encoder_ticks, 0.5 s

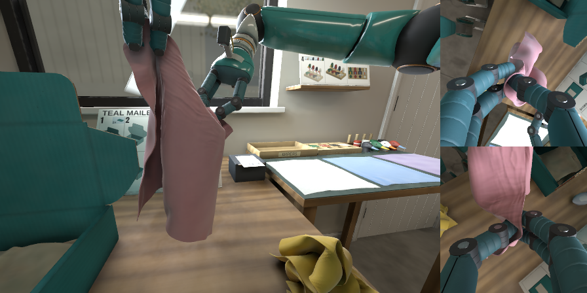R joints 82 64 -45 92 118 -91 5, 472 -154 257, -22 51 -83, 74 64 19, 0, tips 0 -3 145, 12 4 147, -12 7 147. L joints 146 38 -96 95 -49 79 87, 381 -45 345, 0 1 -100, 99 14 0, 0, tips 0 1 145, 12 -7 147, -12 -3 147. Torso joints 447. Base. Head -25 15. Camera 190 -39 277, 88 -41 -26, -42 -91 0
2981,2781,1533,3097,3390,1008,2104,0,0,-3,145,12,4,147,-12,7,147,3707,2480,952,3134,1490,2946,3037,0,0,1,145,12,-7,147,-12,-3,147,447,0,0,2048,1764,2218

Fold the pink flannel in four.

3084,2702,1476,3028,3292,935,2032,0,0,19,131,12,-15,136,-12,-13,137,3727,2490,903,3198,1499,2879,3254,0,0,-21,131,12,12,138,-12,14,137,447,0,0,2048,1766,2219
